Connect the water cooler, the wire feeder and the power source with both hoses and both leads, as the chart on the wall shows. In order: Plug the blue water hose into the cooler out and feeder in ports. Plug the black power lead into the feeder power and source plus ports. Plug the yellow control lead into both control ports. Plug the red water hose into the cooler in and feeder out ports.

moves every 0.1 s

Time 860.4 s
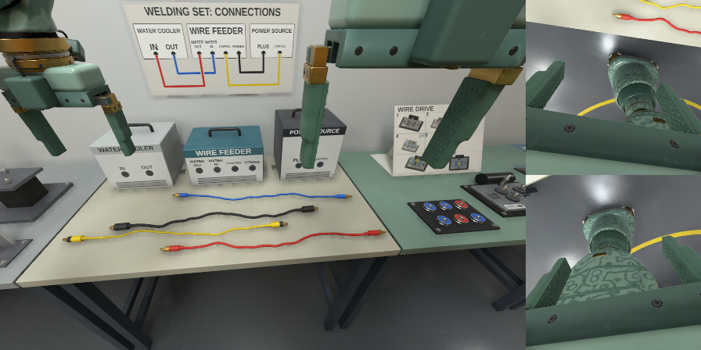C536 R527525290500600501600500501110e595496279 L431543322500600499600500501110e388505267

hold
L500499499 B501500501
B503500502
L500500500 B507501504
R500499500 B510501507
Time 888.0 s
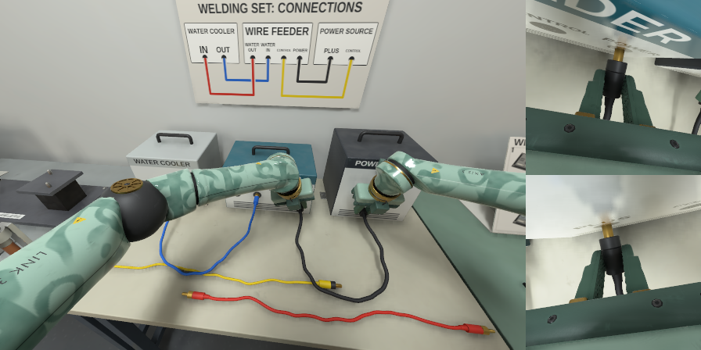C536 R578613359503593537600500492022e618544281 L533614361536586535593465490021e453555302

R502499510 L501499510500500500500
R502499513 L502499513
R502499514501501500500 L501499513
R502500513 L501499512
R502500511 L501499511
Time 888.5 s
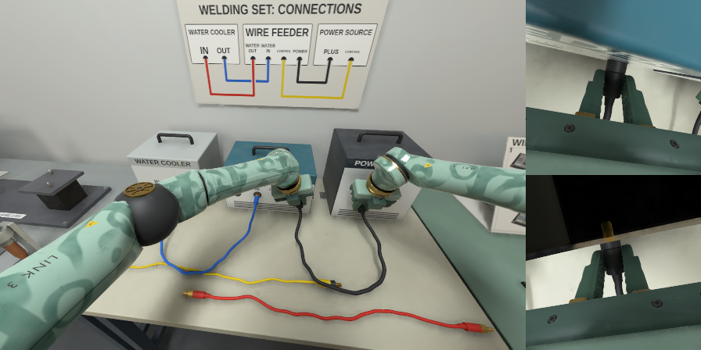C536 R578613364503593536600500491022e615544285 L533614366536587534593466490021e459556302

R502500506 L501499505
R501499503 L501499502
R501499500 L500499499
R500499498 L500499497
R500499498 L500499497
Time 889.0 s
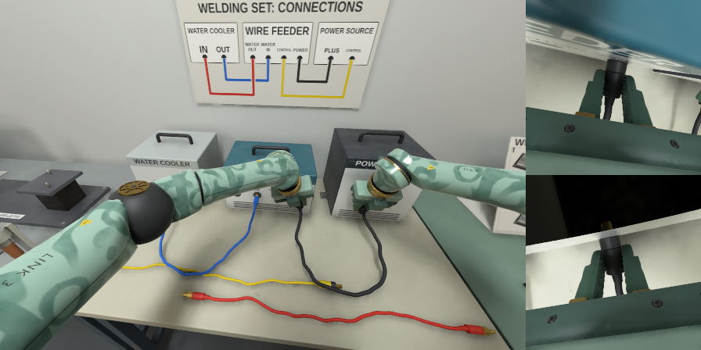C536 R578613362503593537600500491022e616544283 L533614364536586535593465490021e456556301

R500499498
hold
hold
R500499498500500500515 L500499497500500500515
hold
hold
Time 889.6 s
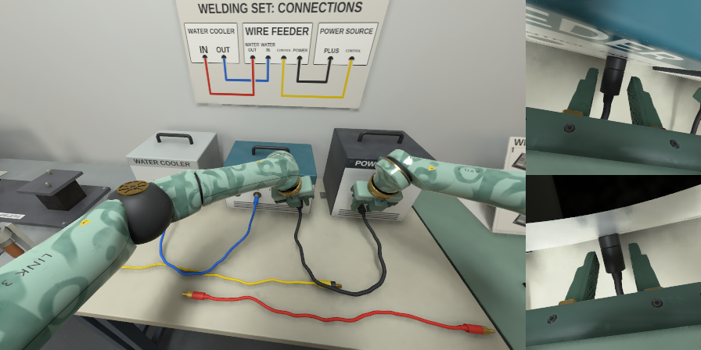C536 R578613362503593538600500491037e616544283 L533614364536586536593465490036e456556301

hold
R500497498 L498497499
R499491495 L496491495
R498483490500501500500 L491484491500499501500
R495477485500503500500 L483478486500497501500
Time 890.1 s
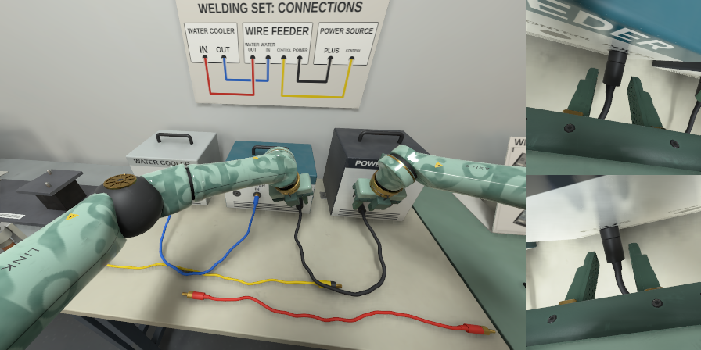C536 R578608359503593538599501490037e618542281 L530609361535587536594466491036e452553302

R490477482500507500500 L471478485500493501500e464477505
R484483482500511499500 L459482485500489502500
R479489482500515499500 L450487486500485503500
R476492483499517500500 L446490487499483504500
R476494483499518500500 L444492488498482504500
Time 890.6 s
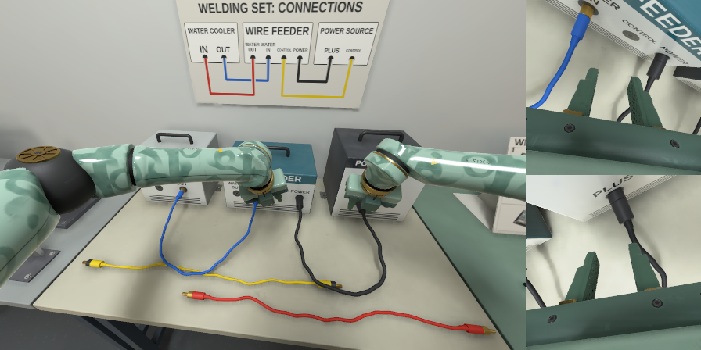C536 R568601349513593535594500466037e616537282 L506601354521588543595470514036e430542303

R476494483500518500500 L443493487498482504500
R476496483500518500500 L443494487498482504500
R476497483500518500500 L443496486498482504500e470482489
R476499482500517499500 L443498486498482504500
R476500482500516499500 L443500486498483504500
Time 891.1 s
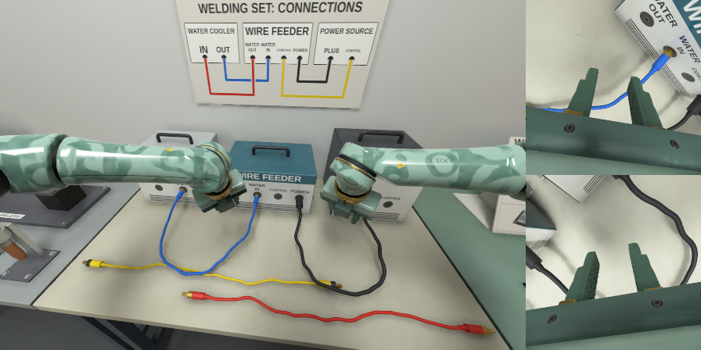C536 R555600340524592530578500437037e606534290 L476599347501590544587477545036e411533297

R475501482499516500497 L443502486497484504497
R475501483499515500500 L444503486497484504497
R475501482500516500500 L443503485497483503500
R475501482500516500500 L443503485497483503500
R475500482500516500500 L444503485497484503500
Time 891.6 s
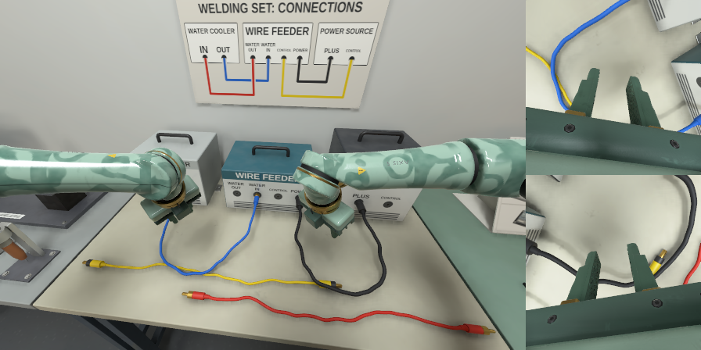C536 R541601331531593521555500417034e594534297 L446601339484591537571484569033e395531286

R476500483500516500500 L444503485497484503500
R476501483500515500500 L444502484497483503500
R475502482500515500500e476508508 L444502484497483503500
R475501482500516500500e476509507 L444503484496484502500
R475501482500516500500e476509506 L444503484496483502500
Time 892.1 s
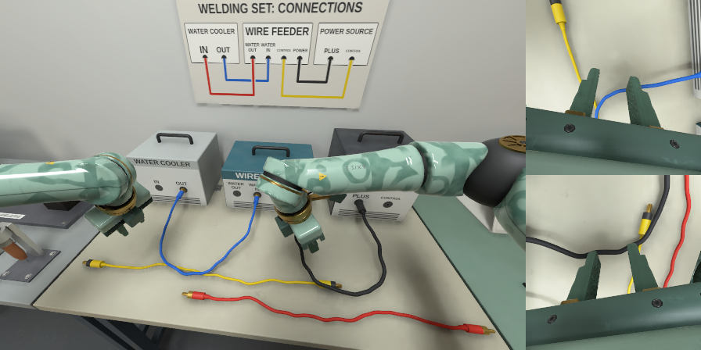C536 R528602321536593511528501404034e580537302 L416603331471592525548491587033e381532272

R476505483500516500500 L447507484496483502500
R479511484500517500500 L453513486496483502500
R482518487499517500500 L460521488496483502500
R486525489499516500500 L469527490496483501500
R490524492500514500500 L477526492497485501500
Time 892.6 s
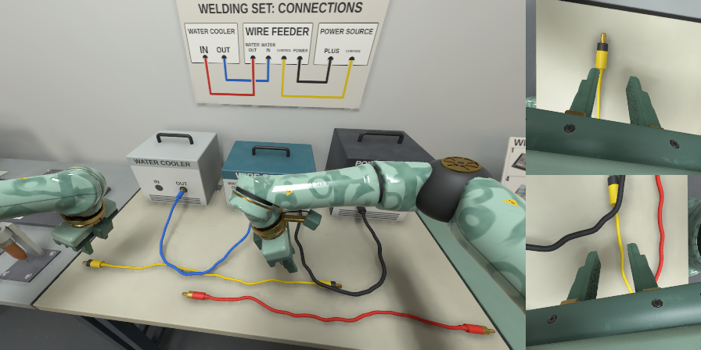C536 R518611314538593499498499400034e569546304 L395613325464593508518499598033e375536265

R493518494501510500500 L485519494498489501500
R496510496501506500500 L493510496499494500500
L498504498
hold
hold
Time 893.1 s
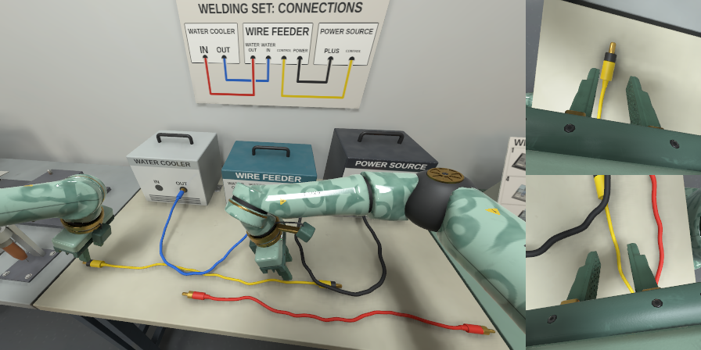C536 R516615313538592497490500401034e567551303 L392617323463593504510500599033e375538265

L498507498
L495516497
L493524496e501506502
L494526496
L497521497
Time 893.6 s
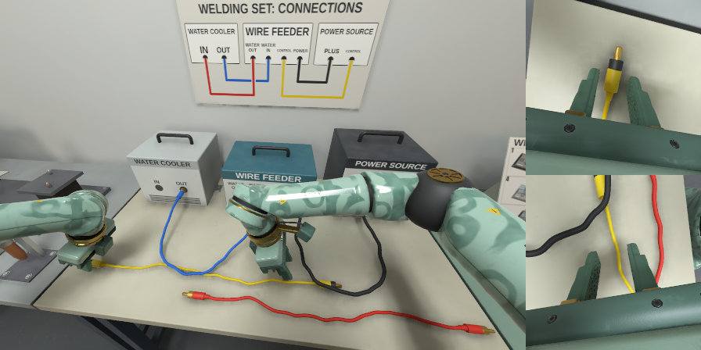C536 R516615313538593497490500401034e567551303 L389628322463593504510500599033e375541266

L499513499
L500507500
L501504500
hold
hold
L500500499500499500466
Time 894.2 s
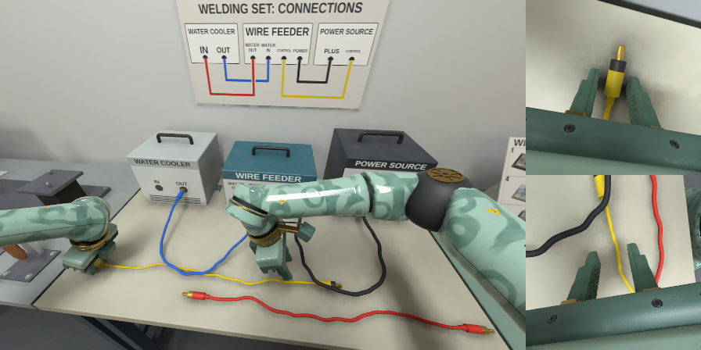C536 R516615313538593497490500401034e567551303 L389631322463593504511500599033e376543267

hold
hold
hold
L500499500
L499496500
L497492500
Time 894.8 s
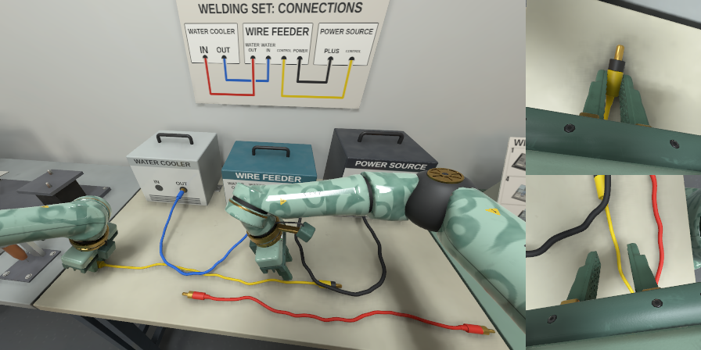C536 R516615313538593497490500401034e567551303 L389631322463593503510500600016e376543267

L491487500
L483483501
L472483502
L463486503
L460490504
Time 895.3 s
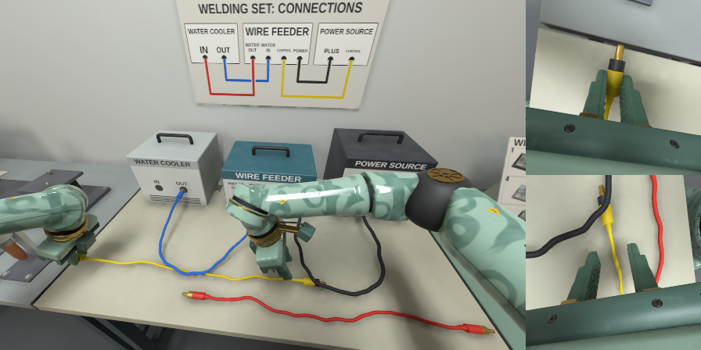C536 R516615313538593497490500401034e567551303 L378623323463593504510500600016e372541260

L462493503
L472496502
L482497501
L492498500
hold
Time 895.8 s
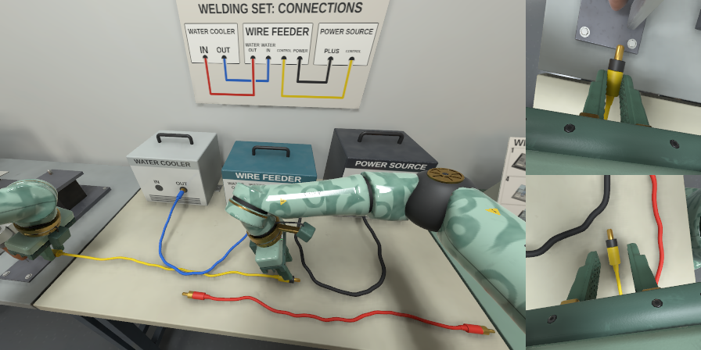C536 R516615313538593497490500401034e567551303 L364621324463593504510500600016e370542257

hold
hold
R499509501500501500500
R499519502500502500500
R499527502500503500500
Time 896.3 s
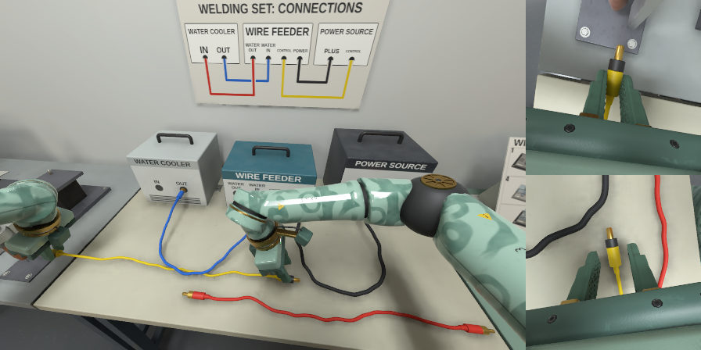C536 R516620313538592496488500401034e566554303 L364621324463593504510500600016e370542257

R498529502500503501500
R498524501
R500515500
R500508500
R500504500
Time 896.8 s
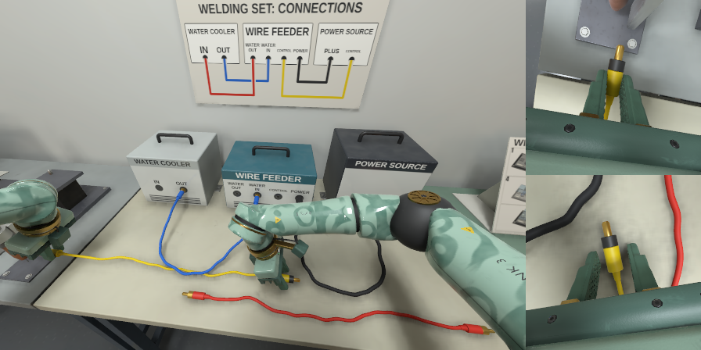C536 R515630314537593495486500401034e564561302 L364621324463593504510500600016e370542257

hold
hold
R501500500500500500466
hold
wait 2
R500499499
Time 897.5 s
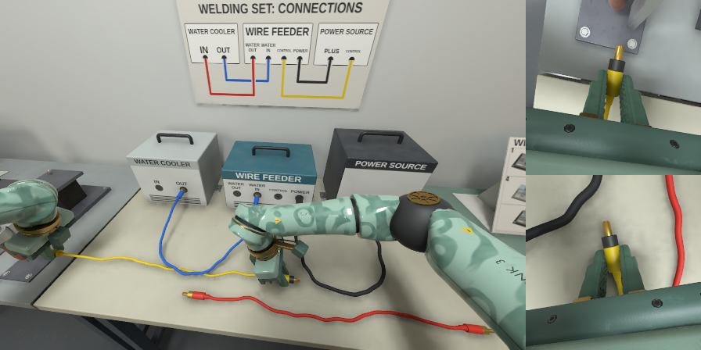C536 R516630314537593495486500401016e564561302 L364621324463593504510500600016e370542257

R500494499500499500500 L500500500500502500500
R500488499500497500500 L500499500500504500500
R500478498500493500500 L500495497500507500500
R500469495499489500500 L499490493501510500500
R499464489499486500500 L499482485501513500500
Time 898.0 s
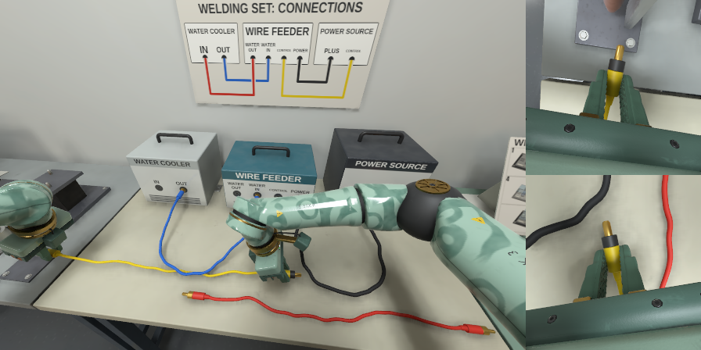C536 R515621313537593498496500400016e566554303 L364619323464593508520500598016e369542252

R499463485499484500500 L500475479501515500500
R503466485499483499500 L505472478500516500500
R508471488499483499500 L514473482500516500500
R516480495499484500500 L529480492500516500500
R523486502499485500500 L542486502500515500500
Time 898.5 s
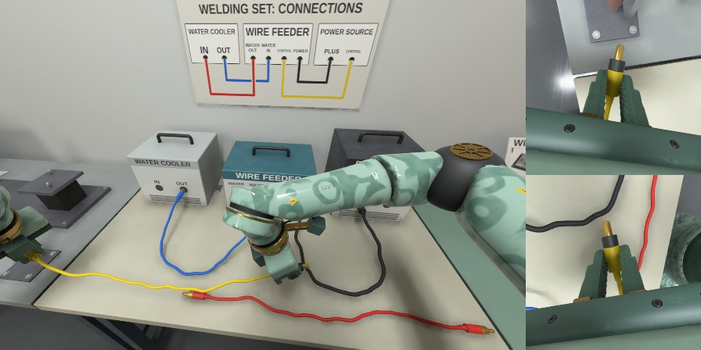C536 R519605307536593509527499404016e571540304 L371606315468593520548498588016e365543236

R528491508499486500500 L550491508500514500500
R529492510499486499500 L553492509500514499500
R529493510499486499500 L554492509500514499500e506490527
R529492509499486500500 L555492509501514499500e508486529
R529493509499487500500 L555492509501513499500
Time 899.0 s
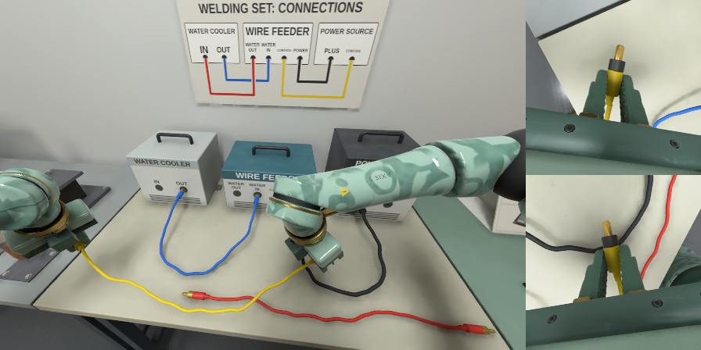C536 R534601312533593517552497414016e587533300 L399602319474592528569497572016e367538248

R529492509500487500500 L554492509500514499500
R528492509500486500500 L554493509500514499500
R529493509500486499500 L554493509500514499500
R529493510500486499500 L554493510500514499500
R528494511499486500500 L554493510500513499500
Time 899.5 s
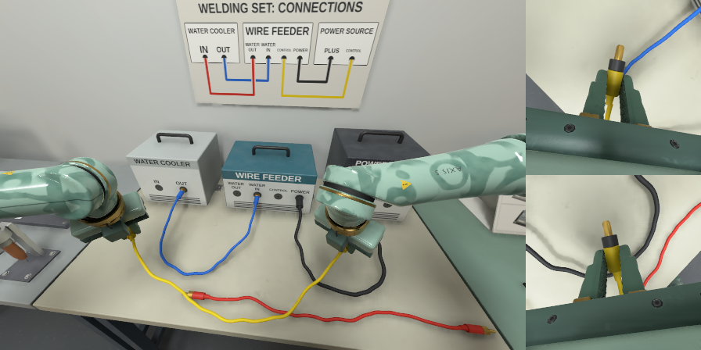C536 R548597317529593524570496429016e603528291 L425598324482593533584497555016e377532267

R528497512499488500500 L553496512501512499500
R528500515500489499500 L552499516501512499500
R527502518500490499500 L551502519501511499500e536495534
R527504519500490500500e521509483 L550505521500510499500
R527505520500491500500 L550505521500509499500
